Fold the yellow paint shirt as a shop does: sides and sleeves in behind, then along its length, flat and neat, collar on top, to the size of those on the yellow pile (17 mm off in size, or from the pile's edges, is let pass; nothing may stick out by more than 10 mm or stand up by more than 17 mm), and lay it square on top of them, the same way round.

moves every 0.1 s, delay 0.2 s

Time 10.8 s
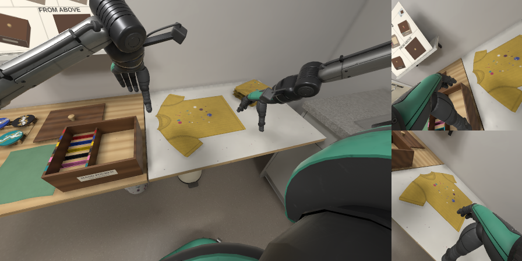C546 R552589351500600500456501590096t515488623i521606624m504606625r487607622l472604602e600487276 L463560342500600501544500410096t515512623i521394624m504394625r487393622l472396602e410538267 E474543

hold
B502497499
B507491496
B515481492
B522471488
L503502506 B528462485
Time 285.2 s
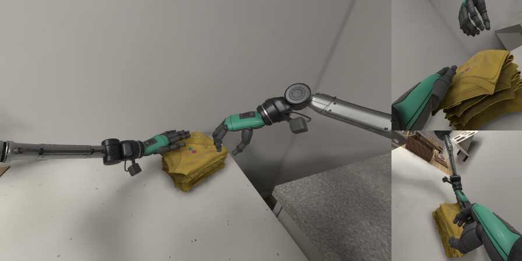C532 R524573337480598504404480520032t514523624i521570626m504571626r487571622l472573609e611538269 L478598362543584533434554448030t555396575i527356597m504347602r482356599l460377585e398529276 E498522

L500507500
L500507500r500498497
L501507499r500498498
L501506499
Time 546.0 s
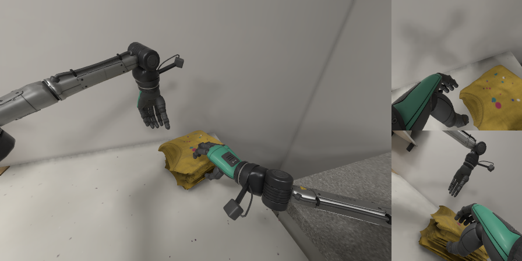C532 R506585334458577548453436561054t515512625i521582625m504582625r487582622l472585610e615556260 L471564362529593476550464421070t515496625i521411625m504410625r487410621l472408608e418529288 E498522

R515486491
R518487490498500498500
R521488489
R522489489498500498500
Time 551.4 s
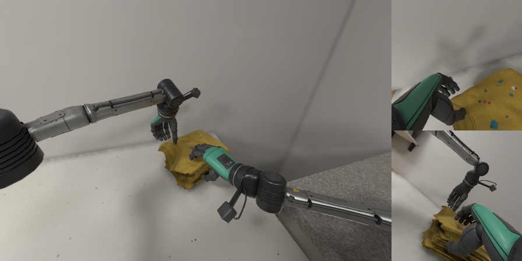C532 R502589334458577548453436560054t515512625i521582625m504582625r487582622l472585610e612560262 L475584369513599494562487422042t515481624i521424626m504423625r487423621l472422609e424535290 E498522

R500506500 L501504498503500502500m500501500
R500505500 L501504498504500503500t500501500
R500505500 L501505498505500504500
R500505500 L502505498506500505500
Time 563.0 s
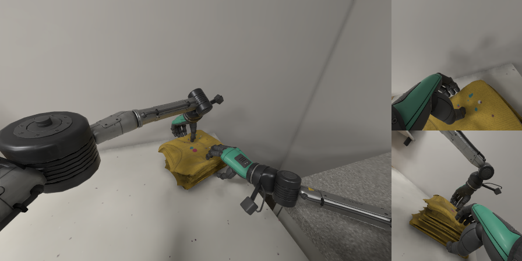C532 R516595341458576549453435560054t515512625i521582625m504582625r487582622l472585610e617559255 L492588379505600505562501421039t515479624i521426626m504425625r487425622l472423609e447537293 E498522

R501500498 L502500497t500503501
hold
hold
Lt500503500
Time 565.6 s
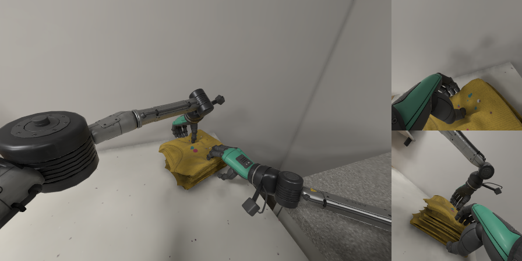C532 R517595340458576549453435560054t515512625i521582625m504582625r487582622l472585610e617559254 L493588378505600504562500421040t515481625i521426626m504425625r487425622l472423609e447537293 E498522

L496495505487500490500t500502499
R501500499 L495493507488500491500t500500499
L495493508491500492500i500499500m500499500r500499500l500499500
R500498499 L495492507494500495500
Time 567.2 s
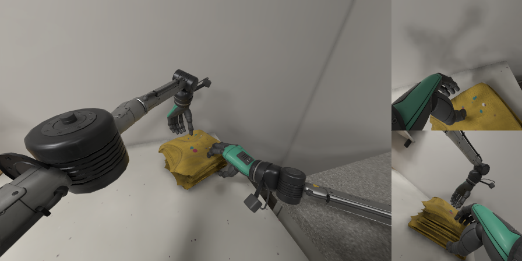C532 R517591340457577548453436560054t515512625i521582625m504582625r487582622l472585610e618556254 L490581380523596482559472424047t515484625i521423626m504422625r487422622l472420609e456534292 E498522

R500486499 L493484491501500501500t500502500r500498500
R501486499 L491485491t500503500i500497500m500498500r500497500l500497500
R501488497500501499500 L489485490500501499500
R502488494 L488485489499502498500t500503500i500497500m500497500r500497500l500498500
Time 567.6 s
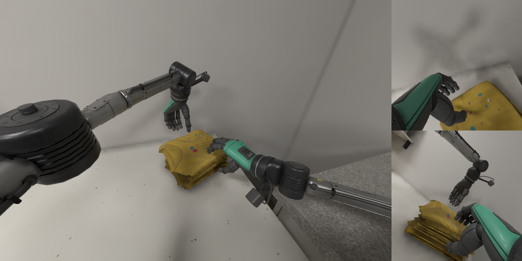C532 R517586340457577548452436560054t515512625i521582625m504582625r487582622l472585610e618553255 L487574376522596484560474424053t515487624i521419626m504419625r487419622l472417609e445531293 E498522

R503487491499500499500 L487486488498503497500
R504487489 L486487487498503497500t500503500i500497500m500497500r500497500l500498500
R505488487499500499500 L486488487498502497500
R506489486498500498500 L485489487498502497500t500503500i500497500m500497500r500498500l500497500
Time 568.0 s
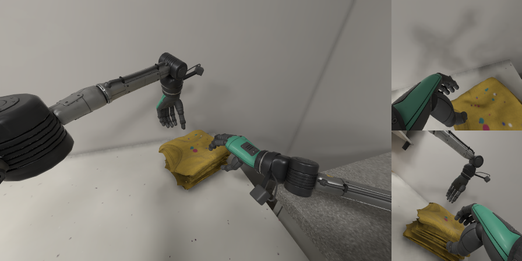C532 R518581336458578547452437561054t515512625i521582625m504582625r487582622l472585610e620549252 L482569372524595482556471422059t515490624i521416626m504416625r487416622l472414609e434530292 E498522

R506489485 L486491487498502497500m500498500
R506490484498500499500 L486493487498502498500t500503500i500498500m500497500r500497500l501498500e478497494
R507493483498500499500 L487494488498502498500e481495494
R507495485 L488495489499502498500t501503500i500497500m500497500r500497500l500498499e481499494
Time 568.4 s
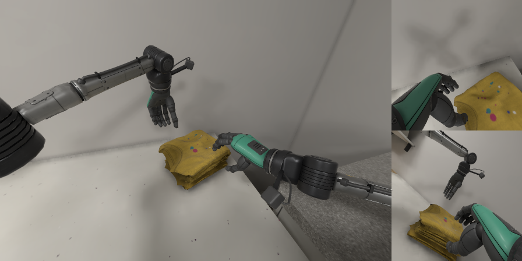C532 R521576330460579546451439563054t515512625i521582625m504582625r487582622l472585610e623545247 L476565366527594479553467422065t514493624i521413626m504413625r487413622l472411609e425529290 E498522

R506497486499500499500 L489496490499502498500e484501495
R504499490 L492499492t500501500
R501498495499499499500 L496498497
hold
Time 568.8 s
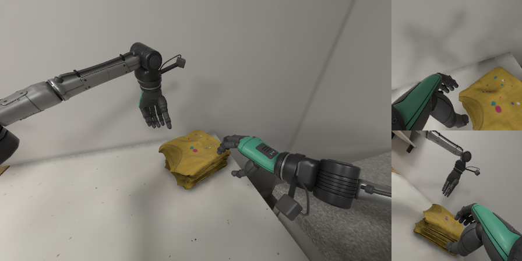C532 R523575325461581545450441564054t515512625i521582625m504582625r487582622l472585610e625543242 L472564363529593477550465421070t515495624i521411626m504411625r487410622l473412610e418529288 E498522

R500500501500500500500
hold
hold
hold
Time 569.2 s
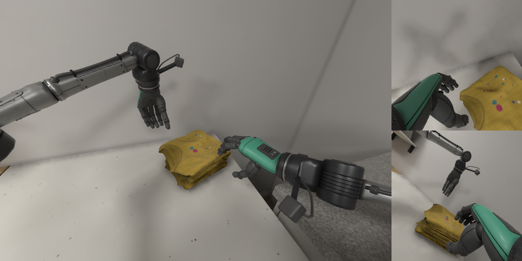C532 R523575325461581544450441564054t515512625i521582625m504582625r487582622l472585610e625543241 L471564362529593477550465421070t515495624i521411626m504411625r487410622l473412610e418529288 E498522

L501500497502501501500
L502500494504502503500
L503499490506503504500
R500499499 L503499489508503505500
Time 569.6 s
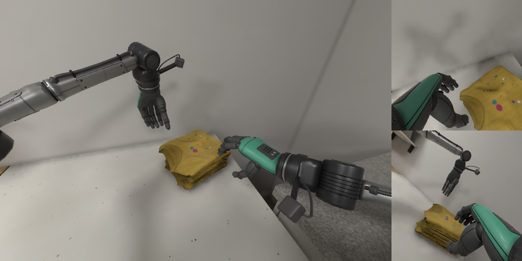C532 R523575325461581544450441564054t515512625i521582625m504582625r487582622l472585610e625543241 L472564361527594479550468420070t515495624i521411626m504411625r487410622l473412610e416529287 E498522

L503499488509504505500
L504500487509504506500
L504499487508504505500
L503500488508503505500
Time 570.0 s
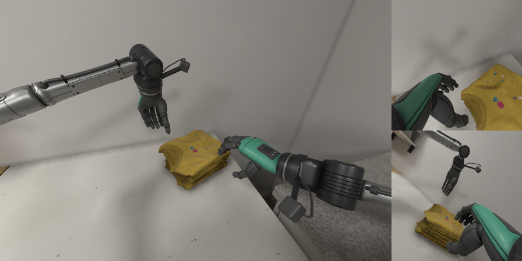C532 R523575325461581544450441564054t515512625i521582625m504582625r487582622l472585610e625543241 L473564357519598490547482414070t515495624i521411626m504411625r487410622l473412610e412529285 E498522

L503500490507503504500
L502500492505503504500
L502499495503502502500
hold
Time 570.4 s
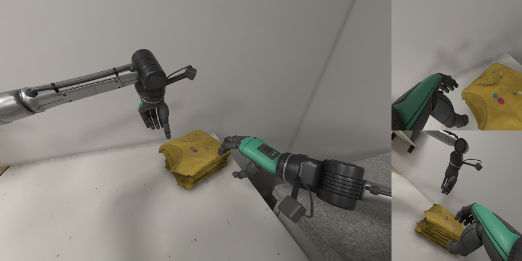C532 R523575325461581544450441564054t515512625i521582625m504582625r487582622l472585610e625543241 L474564353513599499544493411070t515496624i521411626m504411625r487410622l473412610e408528283 E498522

hold
hold
L498500504499498500500t500498500m500501500r500501500l499497499
L497501508498497500500t500493500i500502500m500502500r500503500l499499500
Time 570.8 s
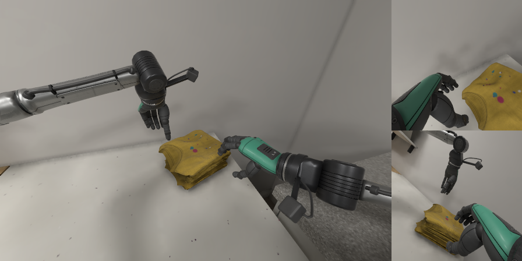C532 R523575325461581544450441564054t515512625i521582625m504582625r487582622l472585610e625543241 L474564353512599500544495410070t515495624i521411626m504411625r487410622l473412610e408528283 E498522

L497503511498495500500t500497500i500503500m500503500
L497504512498495500500t500496500i500502500m500502500r500504500l500501500
L496506513498494500500t500499500m500502500r500502500l500499500e509498504
L496509513497493499500t500498500i500504500m500504500r500503500l500502499
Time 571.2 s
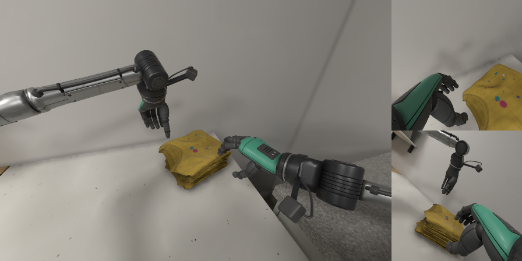C532 R523575325461581544450441564054t515512625i521582625m504582625r487582622l472585610e625543241 L473565358512599497550492414062t515491624i521413626m504413625r487414622l473413610e411529285 E498522

L496511512497493499500
L497514511497493500500t500497500i500504500m500504500r500503500l500504500
L497515511498493500500i500501500m500501500l500502500
L498516510498494500500t500493500i500503500m500502500r500504500l500503500
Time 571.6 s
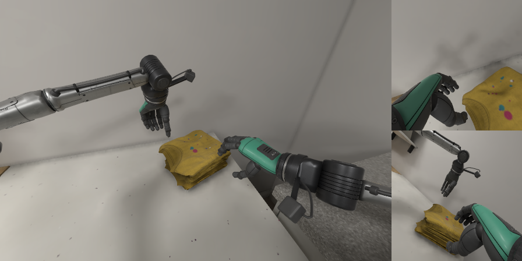C532 R523575325461581544450441564054t515512625i521582625m504582625r487582622l472585610e625543241 L471569362513599494557488419057t515489624i521417626m504417625r487417622l472415609e415529287 E498522

L498517508t500498500i500504500m500503500r500503500
L499520506t500497500i500502500m500502500r500504500l500503500
L499520505t500499500i500502500m500502500r500502500
L500517503t500498500
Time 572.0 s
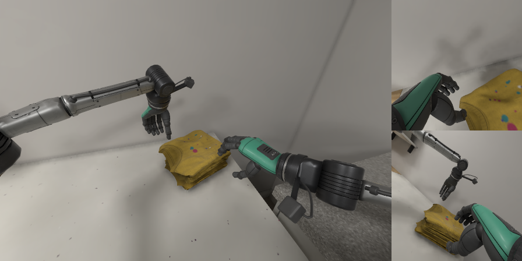C532 R523575325461581544450441564054t515512625i521582625m504582625r487582622l472585610e625543241 L471577366514599493561486422050t515485624i521420626m504420625r487421622l473419609e418533288 E498522

L500510501t500494499i500504499m500502499
L500503500t500499500i500501500m500501500
Lt500502500i500501500m500501500
hold
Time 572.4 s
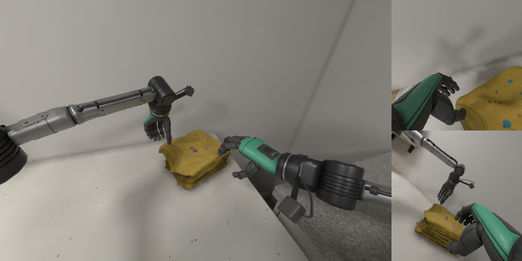C532 R523575325461581544450441564054t515512625i521582625m504582625r487582622l472585610e625543241 L470581366514599493561486422043t515481624i521423625m504422625r487422622l473420609e419535288 E498522

Lt500500501i500502500m500502500r500502500l500502500
L501502500t500496500m500501500
L501504499t500499500m500502500
L501506499501499500500
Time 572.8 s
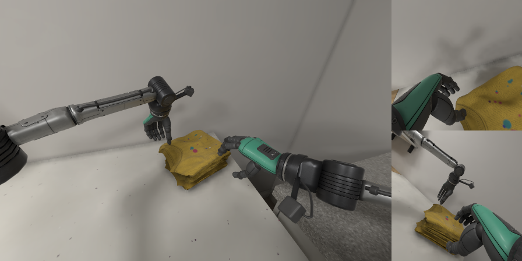C532 R523575325461581544450441564054t515512625i521582625m504582625r487582622l472585610e625543241 L471582367514599493561486422043t515482625i521424625m504423625r487423622l473421609e419535289 E498522

L501505499t500501500i500501500r500501500l500501500
L501506498501500501500m500501500
L501505498502500502500t500499500
L501506499503500502500
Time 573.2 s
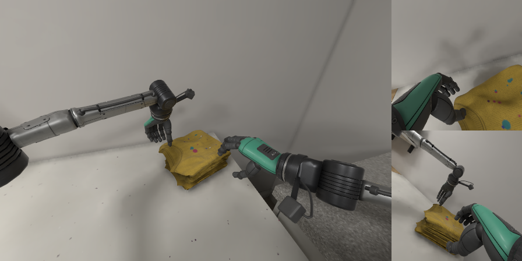C532 R523575325461581544450441564054t515512625i521582625m504582625r487582622l472585610e625543241 L471584366513599495562487422042t515482625i521425625m504425625r487424622l472422609e419536289 E498522

L501505499503500502500
L501506498504500503500e499498500
L501505498505500504500
L501505497506500505500
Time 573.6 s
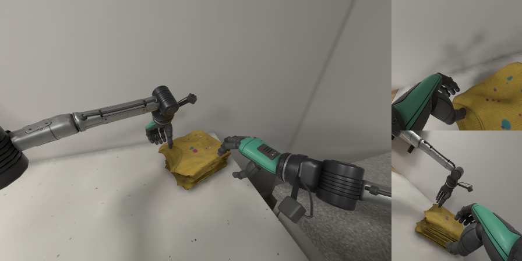C532 R523575325461581544450441564054t515512625i521582625m504582625r487582622l472585610e625543241 L471586366510600499562493422041t515481624i521425625m504425625r487424622l472422609e418537288 E498522

L502504497506500505500
L502502497
L502501497
L502500497t500501500
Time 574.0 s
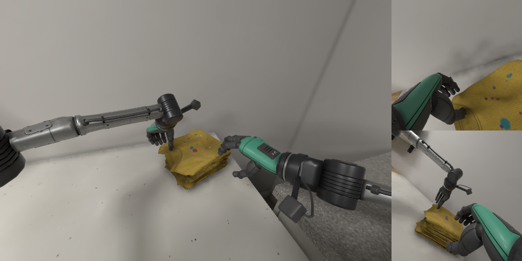C532 R523575324461581544450441564054t515512625i521582625m504582625r487582622l472585610e625543241 L472588365504600507562503422040t515480624i521425625m504425625r487424622l472423609e418536288 E498522

L503500497
L503500497
L503500496t499502500
L502500496
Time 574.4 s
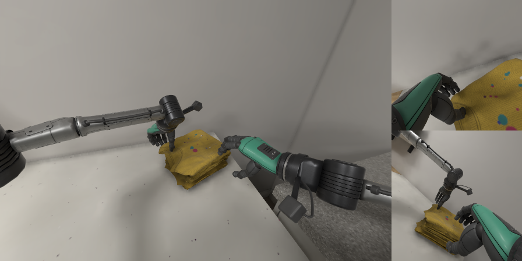C532 R523575324461581544450441564054t515512625i521582625m504582625r487582622l472585610e625543241 L473588364504600506562503422041t515481624i521425625m504425625r487424622l472423609e418536288 E498522

L502500497
L502500497t500501500
L502500497
hold
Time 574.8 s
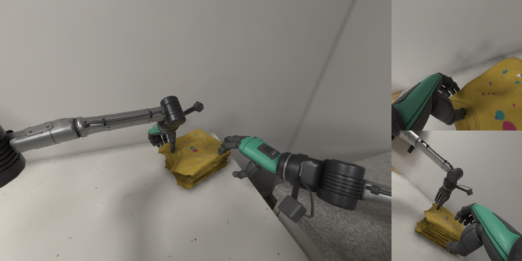C532 R523575324461581544450441564054t515512625i521582625m504582625r487582622l472585610e625543241 L474588363504600506562503422041t515481624i521425625m504425625r487424622l472423609e418536288 E498522

hold
L500499500
hold
hold
hold
Lt500499500
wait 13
L501501499502500501500
L501501498503501503500
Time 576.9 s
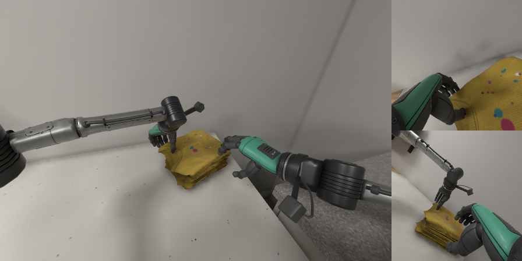C532 R523575324461581544450441564054t515512625i521582625m504582625r487582622l472585610e625543241 L474588362504600506562503422041t515481624i521425625m504425625r487424622l472423609e418536288 E498522

L502502497504501503500
L502501497503500503500t500501500
L502501497
hold
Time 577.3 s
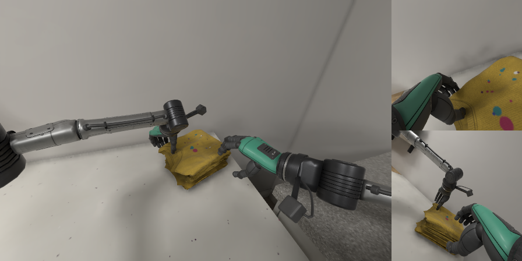C532 R523575324461581544450441564054t515512625i521582625m504582625r487582622l472585610e625543241 L474588362500599511562508422040t515480624i521425625m504425625r487424622l472423609e418536289 E498522

hold
L500501500499500499500t500503501
L500499501495500495500t500504501
L498498502490501491500
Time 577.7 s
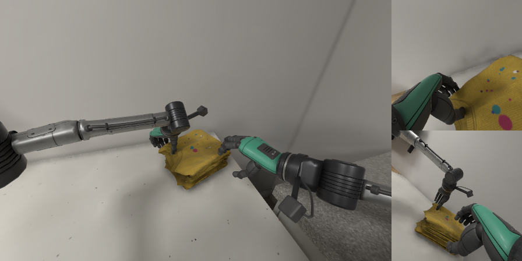C532 R523575324461581544450441564054t515512625i521582625m504582625r487582622l472585610e625543241 L475588361500599511562508422039t515479624i521425625m504425625r487424622l472423609e419536289 E498522

L496497504487501489500t500504500
L495495506487500489500t500501500
L494494508488500490500t500499500
L494493509489500491500
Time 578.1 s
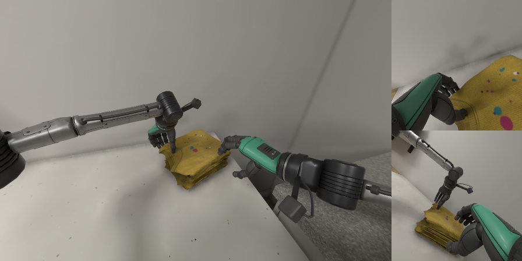C532 R523575324461581544450441564054t515512625i521582625m504582625r487582622l472585610e625543241 L474587362514599495561487422044t515484625i521425625m504425625r487424622l472423609e418537288 E498522

L493493509491500493500
L494491508493500495500t500501500i500498500m500498500r500498500l500498500
L495488506496500497500e505492501
L497485504497500498500t500502500i500497500m500498500r500498500l500498500
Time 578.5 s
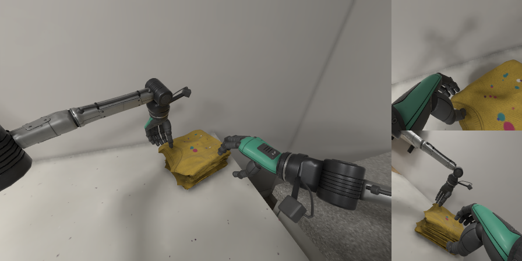C532 R523575324461581544450441564054t515512625i521582625m504582625r487582622l472585610e625543241 L472584365524595481559470425043t515482625i521425625m504425625r487424622l472422609e420537289 E498522

L498481502t500503500i500497500m500497500r500497500l500497500
L499481500498500499500i500498500m500498500r500498500l500498500
L500482498499501498500t500504500i500496500m500496500r500496500l500496500
L501485497500502498500t500502500i500498500m500498500r500498500l500498500
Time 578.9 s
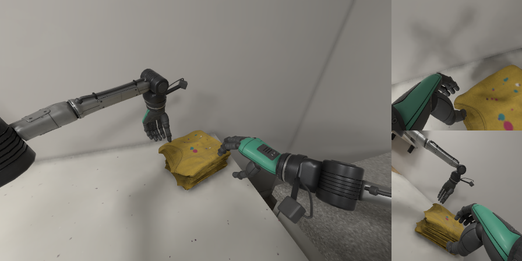C532 R523575325461581544450441564054t515512625i521582625m504582625r487582622l472585610e625543241 L471578366526594478558466426049t515485625i521421625m504421625r487421622l472419609e421534290 E498522

L500485496501503499500t500505500i500495500m500495500r500495500l500495500
L500483495501503498500t500502500i500498500m500498500r500498500l500498500
L500481495501503498500t500505500i500495500m500495500r500495500l501498500
L500482495500503498500t500502500i500498500m500498500r500498500l500498500
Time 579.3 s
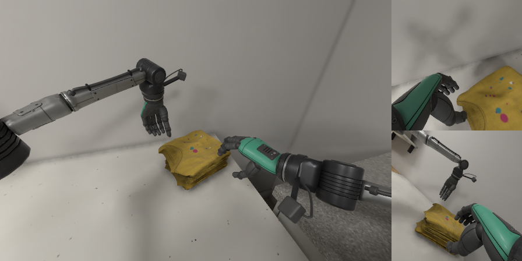C532 R523575325461581544450441564054t515512625i521582625m504582625r487582622l472585610e625543241 L471571365528593477554465424057t515489625i521417625m504417625r487416622l472414609e420532289 E498522

L501484495500503498500t500506500i500495500m500494500r500494500l501497500
L500487496500503498500i500496500m500496500r500496500
L500492497l500498499
Ll499498499
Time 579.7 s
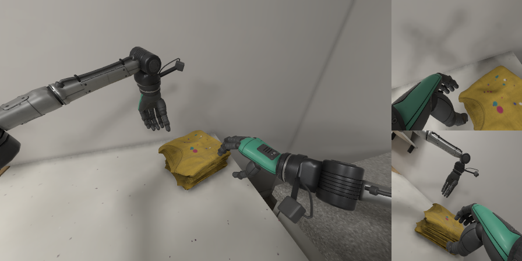C532 R523575325461581544450441564054t515512625i521582625m504582625r487582622l472585610e625543241 L471565363529593477550464421068t514494625i521412625m504412625r487411622l473411609e418530288 E498522

hold
hold
L501500497502501501500t501501500i500499500m500499500r500499500l499495499
L502500494505502503500
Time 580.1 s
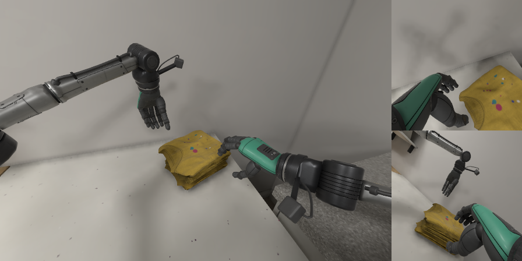C532 R523575325461581544450441564054t515512625i521582625m504582625r487582622l472585610e625543241 L471564362529593476550464421070t514496625i521411625m504411625r487411622l473412610e418530288 E498522

L502499491507503505500m500499500
L503499489508503505500e489495495
L503499488508503505500
L504499488509504506500
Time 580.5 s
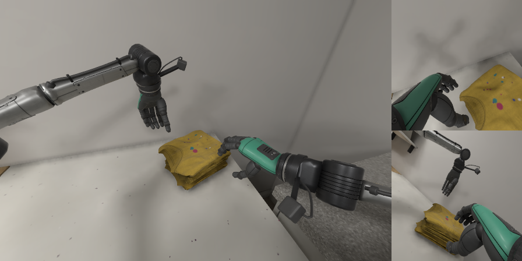C532 R523575325461581544450441564054t515512625i521582625m504582625r487582622l472585610e625543241 L472564360523596484548474416071t515496625i521410625m504410625r487410622l472408608e414529286 E498522

L504499488509504506500
L504499489508503505500
L503499490507503504500
L502499492505502504500
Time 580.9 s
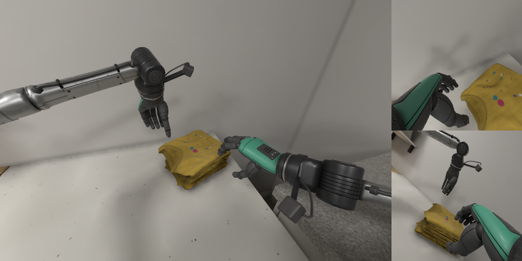C532 R523575325461581544450441564054t515512625i521582625m504582625r487582622l472585610e625543241 L473564355515599495546489412071t515496625i521410625m504410625r487410622l472408608e410528284 E498522

L501500495503501502500
L501500498501501501500
L500500500
hold
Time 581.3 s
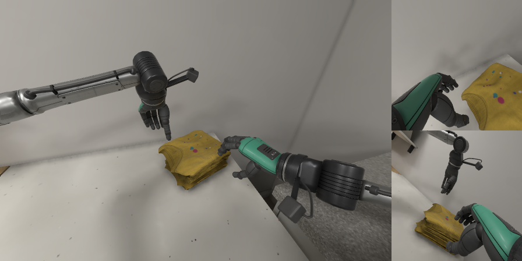C532 R523575325461581544450441564054t515512625i521582625m504582625r487582622l472585610e625543241 L474564353512599500544495410071t515496625i521410625m504410625r487410622l472408608e408528283 E498522

R500499501t500502499i500498500m500498500r500498500l500499499 Lt500502499i500498500m500498500r500497500l500498499
R502497505499499500500t501504499m500499500l500498499 L503499501
R505495511t500501500i500498500m500498500r500498500l500500499 L506499503501499499500t500503500i500497500m500497500r500497500l500498499
R507495515498499500500t500501500m500499500r500497500l500497500 L509500505
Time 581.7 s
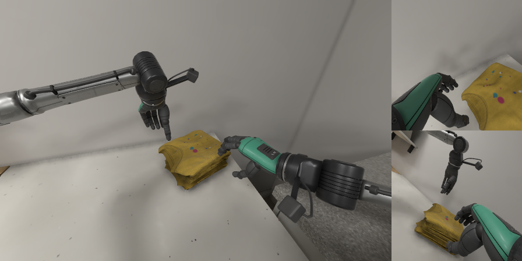C532 R524575326461581543449442564050t515515624i521580625m504581625r487581622l472583609e625543242 L475564354512599500544495410075t515498624i521408625m504408625r487407622l472406607e409528283 E498522

R507495516498499501500t500505500i500497500m500498500r500495500l500495500 L510501505501499499500
R507495518497499501500t500504500i500495500m500496500 L511501505t500502500i500498500m500498500r500498500l500498499
R508494519497499500500t500502500i500498500m500499500r500496500l500496500 L511500505502499499500t500503500i500497500m500497500r500497500l500497499
R508494521497499500500t500506499i500497500m500498500l500497500e497491511 L512500506502499499500t500503500i500497500m500497500r500497500
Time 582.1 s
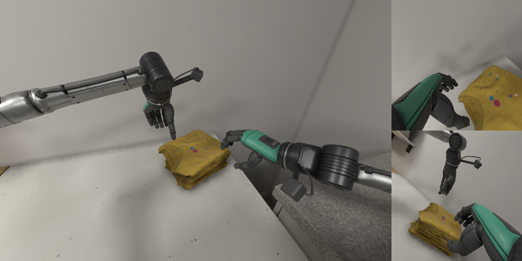C532 R527573333460582540449444565043t515518624i521576625m504578625r487576622l472578609e624542244 L479564356513599501545495411080t515501625i521406626m504406625r487405622l472404606e412528285 E498522

R508495521497499500500t500504500i500496500m500496500r500496500l500495500e496491512 L513501506502499499500t500503500i500497500m500497500r500497500l500498499
R508495523497498501500t500503500i500495500e496494512 L513502506502499499500e511498504
R508496523496498501500t500502500i500495500m500495500r500496500l500496500 L514502506502499499500t500503500i500497500m500497500r500497500l500498499
R508496524496499501500t500503500i500496500m500495500 L514501507502499498500
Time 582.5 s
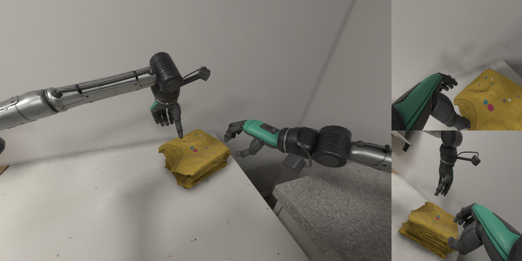C532 R530571340459584536448446566036t515522624i521572625m504574625r487572622l472573609e623539249 L484564358514599504546497411087t515504624i521402626m504403625r487402622l472402605e416528287 E498522

R507497524496499500500i500496500m500495500r500496500l500496500 L515504507502499498500t500502500i500498500m500497500r500497500l500498499
R507497525497498500500t500503500i500496500m500495500 L515503508502499498500t500501500i500499500
R506498524497498501500t500503500i500496500m500495500r500495500l500496500 L515503507502499499500t500502500i500498500m500497500r500497500l500498499
R505499524496498501500t500503500i500497500m500496500 L515503507502499499500
